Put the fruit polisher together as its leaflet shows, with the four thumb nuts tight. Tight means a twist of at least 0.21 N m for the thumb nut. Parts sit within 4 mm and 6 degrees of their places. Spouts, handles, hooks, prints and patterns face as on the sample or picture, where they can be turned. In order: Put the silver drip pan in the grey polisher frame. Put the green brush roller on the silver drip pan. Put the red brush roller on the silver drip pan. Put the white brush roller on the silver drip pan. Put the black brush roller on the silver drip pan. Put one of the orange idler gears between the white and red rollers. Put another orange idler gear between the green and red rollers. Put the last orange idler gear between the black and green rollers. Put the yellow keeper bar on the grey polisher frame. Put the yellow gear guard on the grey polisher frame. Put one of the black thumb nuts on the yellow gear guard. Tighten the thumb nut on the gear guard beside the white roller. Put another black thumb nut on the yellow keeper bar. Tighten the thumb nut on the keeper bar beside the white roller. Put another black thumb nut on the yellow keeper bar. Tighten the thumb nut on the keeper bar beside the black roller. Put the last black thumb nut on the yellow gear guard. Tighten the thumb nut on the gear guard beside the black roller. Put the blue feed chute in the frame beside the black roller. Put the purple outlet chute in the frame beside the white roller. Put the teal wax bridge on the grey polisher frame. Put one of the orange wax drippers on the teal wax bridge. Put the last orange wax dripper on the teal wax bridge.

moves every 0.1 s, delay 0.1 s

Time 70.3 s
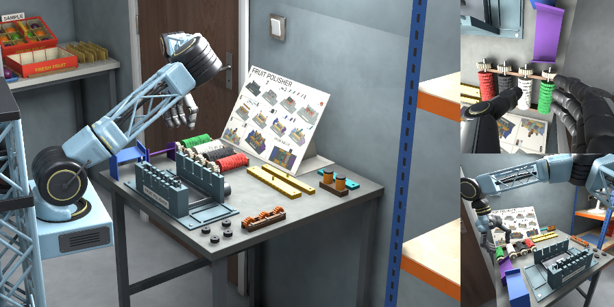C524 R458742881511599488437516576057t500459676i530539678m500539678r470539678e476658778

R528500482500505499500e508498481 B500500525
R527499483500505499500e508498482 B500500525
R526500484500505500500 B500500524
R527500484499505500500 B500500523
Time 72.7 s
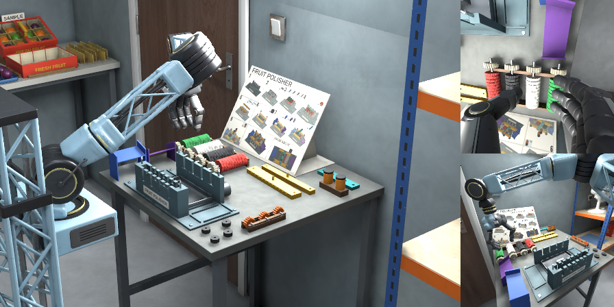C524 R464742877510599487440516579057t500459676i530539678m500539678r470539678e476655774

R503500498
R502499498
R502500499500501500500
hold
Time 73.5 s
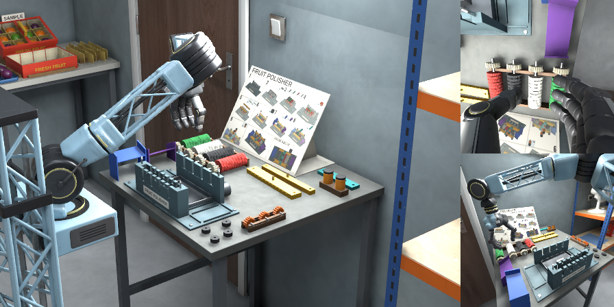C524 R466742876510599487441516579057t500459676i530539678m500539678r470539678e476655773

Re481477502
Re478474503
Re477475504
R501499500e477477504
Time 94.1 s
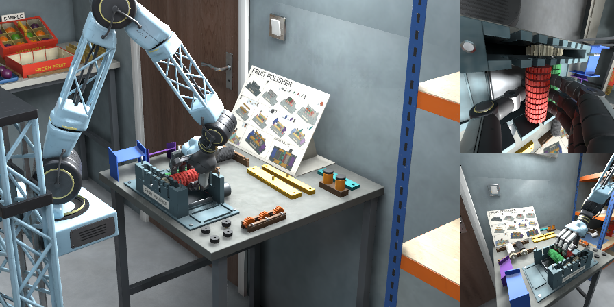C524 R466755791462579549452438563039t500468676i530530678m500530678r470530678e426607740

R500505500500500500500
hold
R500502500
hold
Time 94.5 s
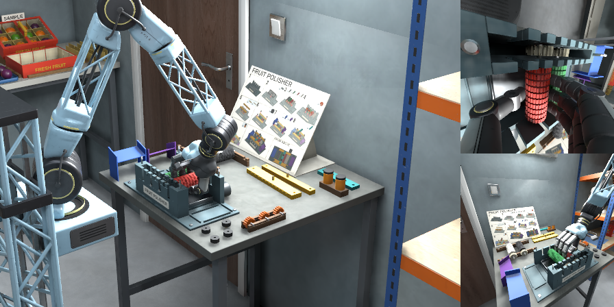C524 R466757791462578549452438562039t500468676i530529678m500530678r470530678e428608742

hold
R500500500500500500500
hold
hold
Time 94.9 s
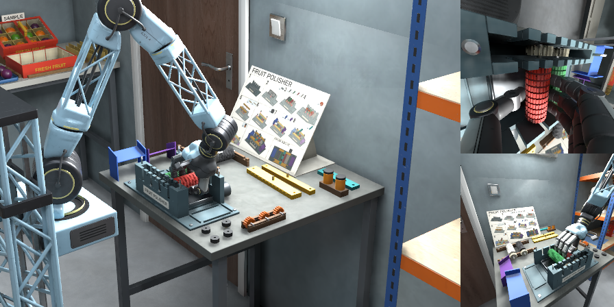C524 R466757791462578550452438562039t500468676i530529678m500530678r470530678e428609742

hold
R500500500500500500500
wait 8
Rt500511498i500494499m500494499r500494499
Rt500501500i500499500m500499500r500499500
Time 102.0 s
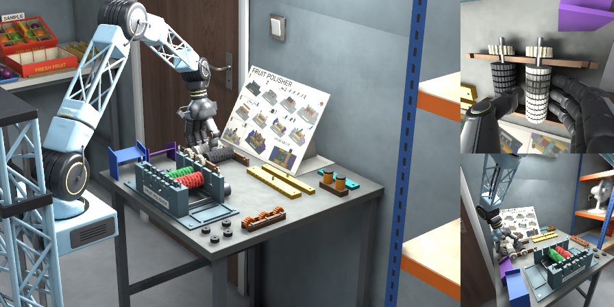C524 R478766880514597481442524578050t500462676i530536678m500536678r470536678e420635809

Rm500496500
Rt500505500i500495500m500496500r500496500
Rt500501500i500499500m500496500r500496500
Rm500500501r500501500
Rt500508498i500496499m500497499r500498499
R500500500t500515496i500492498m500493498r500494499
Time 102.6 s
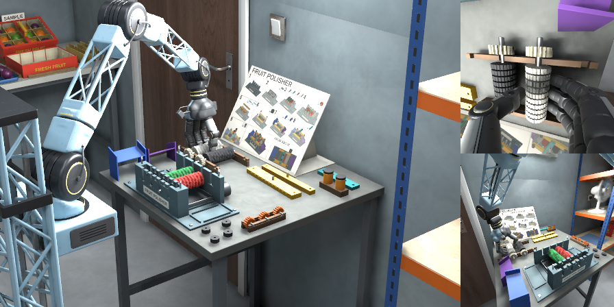C524 R478766880514597481442524578042t500466676i530532678m500532678r470532678e420635809

Rt500520494i500489497m500490497r500490498
Rt500518494
R500496500t500519494i500489497m500489497r500490497
R500489500
R500477500501500500500
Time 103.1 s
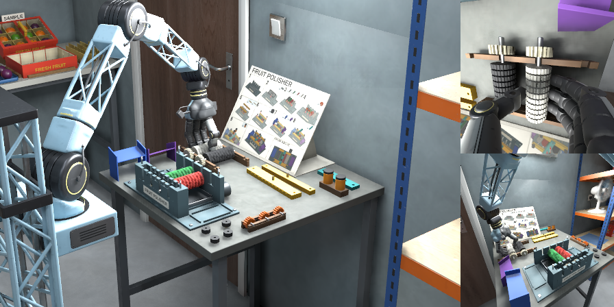C524 R478766880514597481442524578039t500468675i530531678m500531678r470531678e420635809

R500465499503500502500r500490498
R501459495505500504500
R504460488506500505500
R508468475508500506500
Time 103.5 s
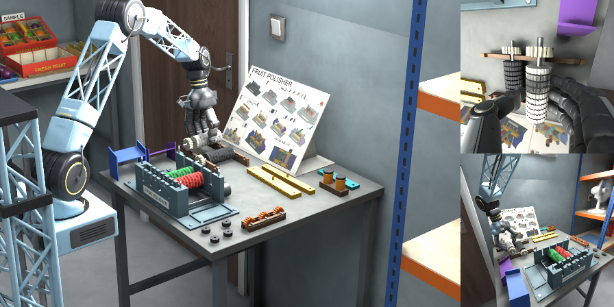C524 R478753879512598484441520578039t500468675i530531678m500531678r470531678e419629803

R513477458510500508500
R518485444511500509500
R519490438512500509500e500476453
R517492438511500509500e494479460
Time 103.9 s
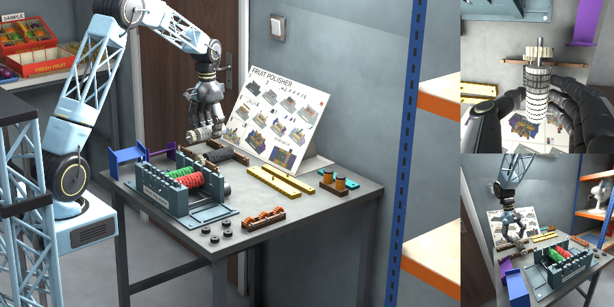C524 R482743865502600497440504580039t500468675i530531678m500531678r470531678e422619784

R513492438511500508500e495483461
R511493437510500508500
R506493436511500509500
R500493436511500509500
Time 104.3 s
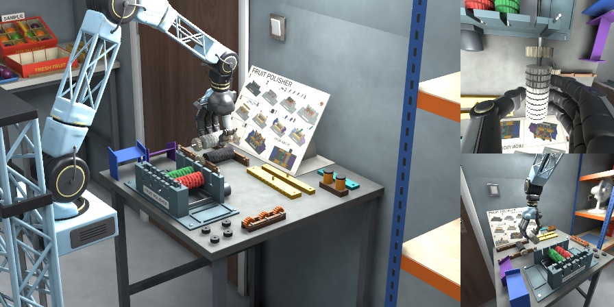C524 R488741840491599513440484579039t500468675i530531678m500531678r470531678e420611767

R493493435511500509500
R487493434511500509500
R481493435511500509500
R478493437511500509500
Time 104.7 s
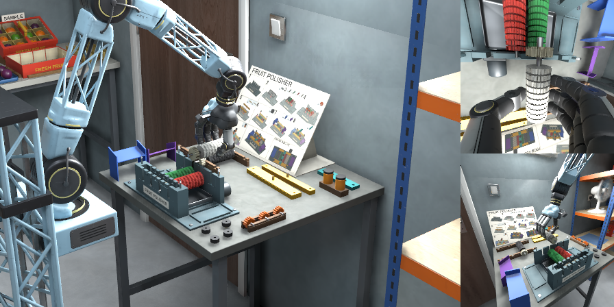C524 R486738814479594529443465574039t500468675i530531678m500531678r470531678e417606750

R478495443510500509500
R480498450510499509500
R484502461508499508500
R489505471506499506500
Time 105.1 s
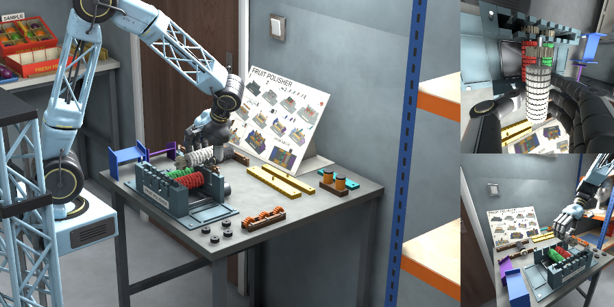C524 R478736791469585543448448568039t500468675i530531678m500531678r470531678e413603740

R492509481504499504500
R495511487503500503500
R497509493
R499506497500500502500
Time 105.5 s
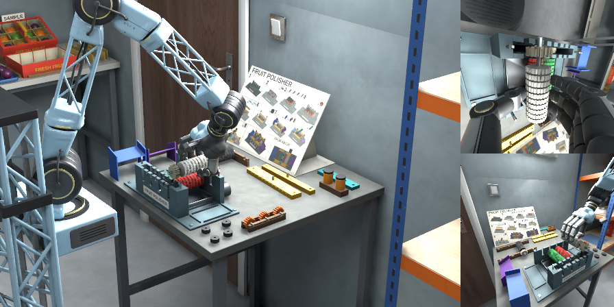C524 R474739782464580549451439563039t500468675i530531678m500531678r470531678e416604738

hold
hold
hold
R500500500
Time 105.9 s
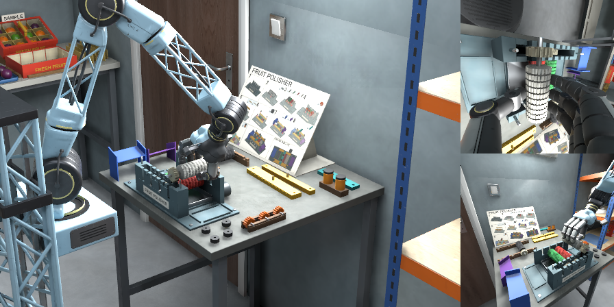C524 R474740781463579549452438563039t500468675i530531678m500531678r470531678e418605738

hold
hold
R500500500
R499505499
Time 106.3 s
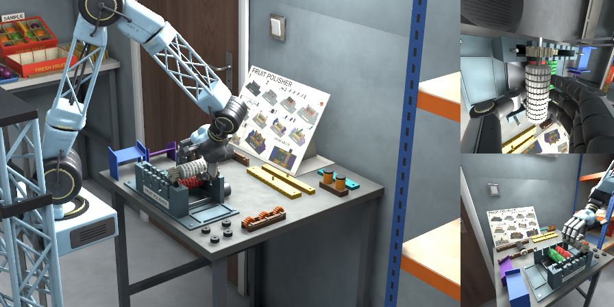C524 R474741781463579549452439563039t500468675i530531678m500531678r470531678e418605738

R499511499501500500500
R499519499
R500524500
R500526500
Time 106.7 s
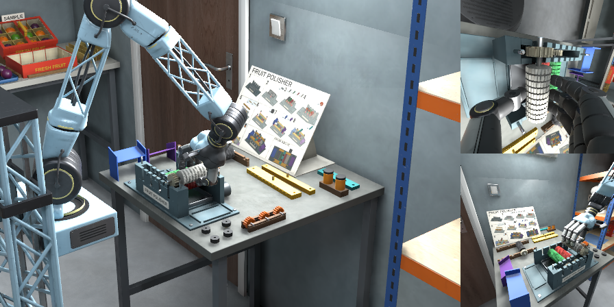C524 R474746781463578550452438562039t500468675i530531678m500531678r470531678e421606738

R500525500
R499521500
R500515500
R500509500e505502505
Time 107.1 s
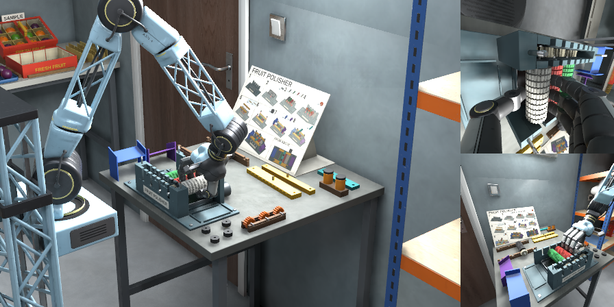C524 R474756781463578550452438562039t500468675i530531678m500531678r470531678e430609739

R500505500e502501505
Re500500503
R499501500
hold
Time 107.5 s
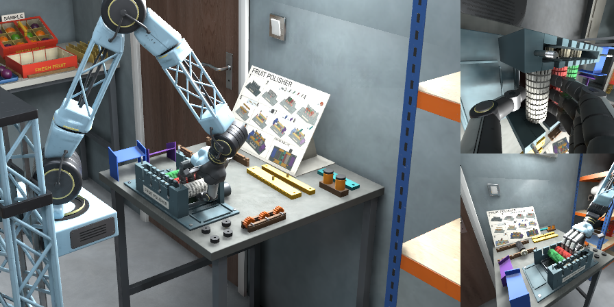C524 R474757781463578550453438562039t500468675i530530678m500531678r470531678e432610741

hold
R500500500500500500500
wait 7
Rt500518495i500490498m500490498
Rt500509498i500495499m500495499r500495499
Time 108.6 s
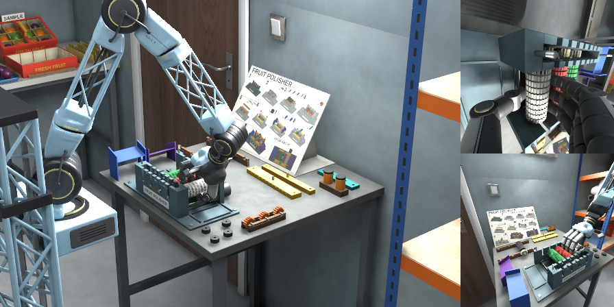C524 R474758781463578550453438562039t500468675i530530678m500531678r470531678e432610741

Rt500499500i500500501m500500501r500500501
Ri500501500m500501500r500501500
hold
Rt500500499i500501500m500501500r500501500
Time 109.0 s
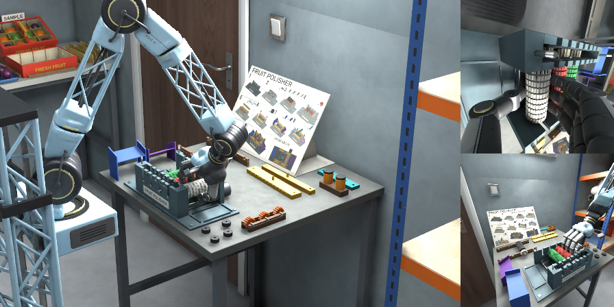C524 R474757781463578550453438562042t500466676i530532678m500532678r470532678e432610741

Rt500499500i500502500m500502500r500502500
Rt500498500i500503500m500503500r500503500
Rm500503500r500503500
R501497499t500499500i500503500m500503500r500503500
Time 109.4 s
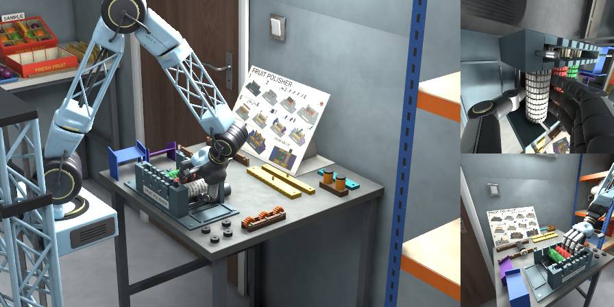C524 R474757781463578550453438562044t500465676i530533678m500533678r470533678e432610741

R503493496499500499500m500503500r500503500
R505487493t500499500i500501500m500501500r500501500
R506482491
R507477490499500499500
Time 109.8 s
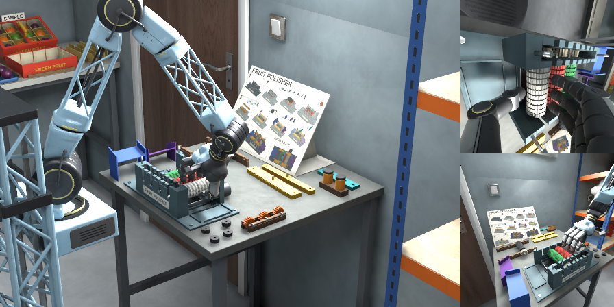C524 R475754779463579549452439563048t500464676i530535678m500535678r470535678e430609740

R507471491497500498500t500499500
R507469501495500497500
R508471516494500496500
R508478535493500495500
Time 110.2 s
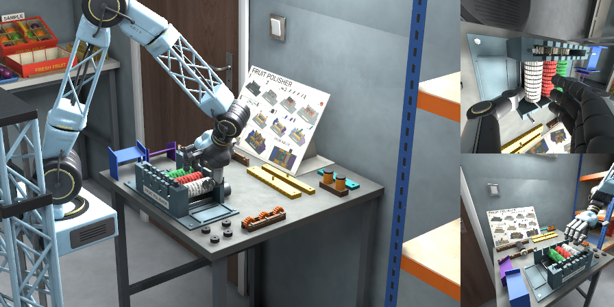C524 R478743777466582546450443566048t500464676i530535678m500535678r470535678e421606738

R507484551493500495500
R507489561492500494500
R508492565492500494500
R508492565492500494500
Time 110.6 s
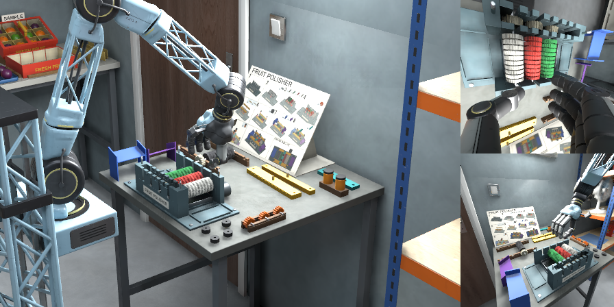C524 R481736798473589536446455571048t500463676i530535678m500535678r470535678e414604743

R508493566493500494500
R508493566493500494500
R507493566493500494500
R508492566493500494500
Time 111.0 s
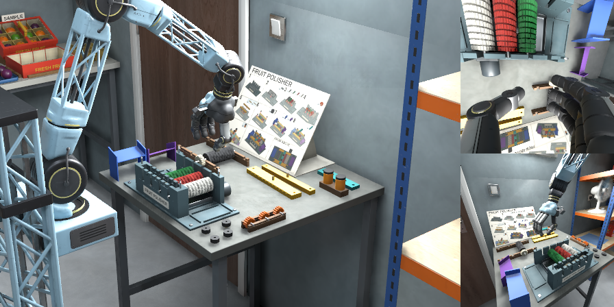C524 R484733824480595526443467575048t500463676i530535678m500535678r470535678e416606752

R507493566493500494500
R507496564493500493500
R507503561492500493500
R506516551492500493500e508519544
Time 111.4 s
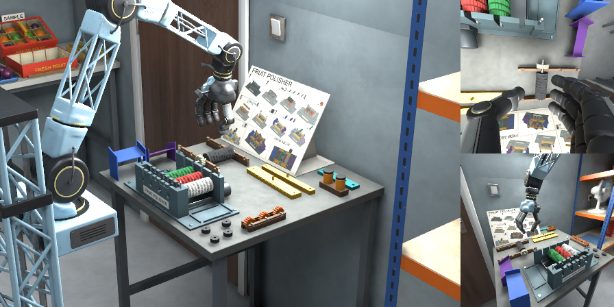C524 R487731850488598515441481578048t500463676i530535678m500535678r470535678e420611766

R504531539492500493500
R502540524493500494500
R501541511494500495500
R501535502496500496500
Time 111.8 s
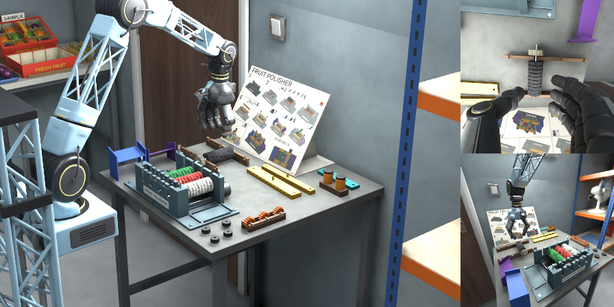C524 R488744865496600504440494580048t500463676i530535678m500535678r470535678e424619784

R500525499498500497500
R500515499499500498500
R500509499499500499500
R499505499
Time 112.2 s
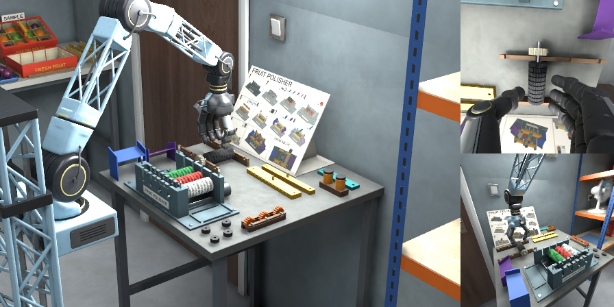C524 R489753865500600501440499580048t500463676i530535678m500535678r470535678e425623789

hold
R500500500
hold
R500500500
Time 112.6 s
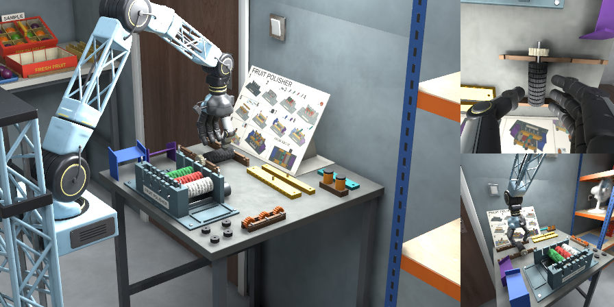C524 R489754865500600500440500580048t500463676i530535678m500535678r470535678e426623790

hold
hold
hold
R500506500500501500500t500498500i500501500m500501500r500501500
R501512500
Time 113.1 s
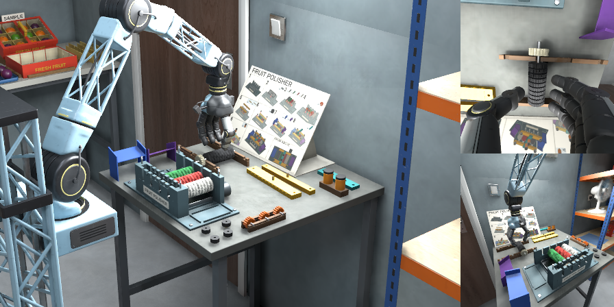C524 R488754865500600500440500580048t500463676i530535678m500535678r470535678e426623790

R501520500
R501522500
R501520500
R501515500
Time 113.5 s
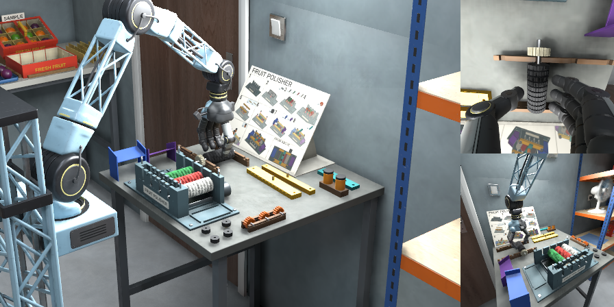C524 R489761865500600500440500580051t500462676i530536678m500536678r470536678e428626792

R500509500
R500506500
hold
hold
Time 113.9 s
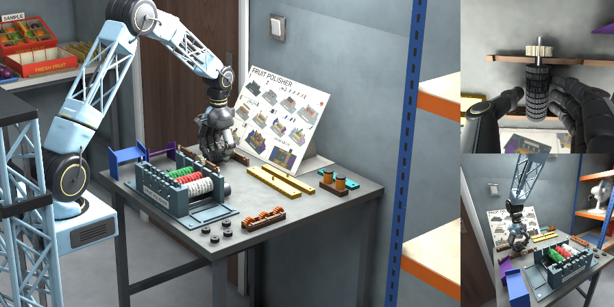C524 R489765865500600500440500580051t500462676i530536678m500536678r470536678e429627794

hold
Rt500501500i500499500m500499500r500499500
Rt500505500i500496500m500496500r500496500
hold
Ri500496500m500496500r500496500
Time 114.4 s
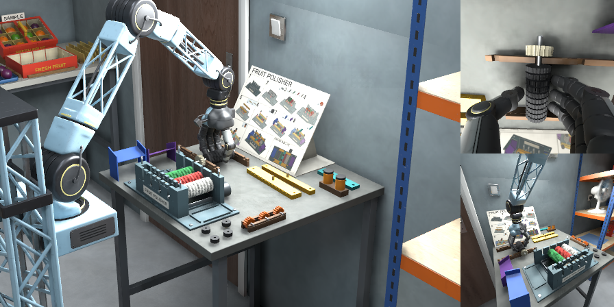C524 R489766865500600500440500580047t500464676i530534678m500534678r470534678e429628794

Rt500504500i500496500m500496500r500496500
Rt500499500i500496500m500496500r500496500
Rt500500501i500501500m500501500r500501500
Rt500507499i500498500m500498500r500498500
Rt500516496i500495499m500495499r500495499
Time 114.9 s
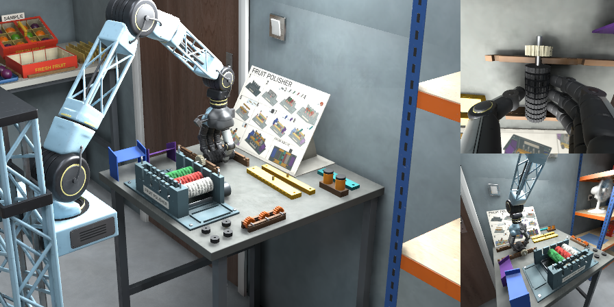C524 R489766865500600500440500580043t500465676i530531678m500531678r470532678e429628794

Rt500520494i500490498m500490498r500490498
R499499500
R499493500t500518494i500488497m500488497r500488497
R500485500499500499500
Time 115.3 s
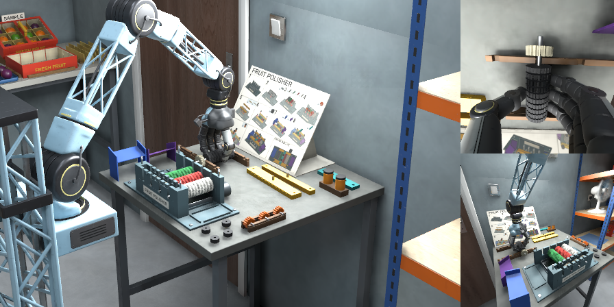C524 R489766865500600500440500580039t500468676i530530678m500531678r470531678e429628794

R500472501497500498500i500489497
R497464500494500496500
R487461497492500495500
R475465491491500494500e464484497
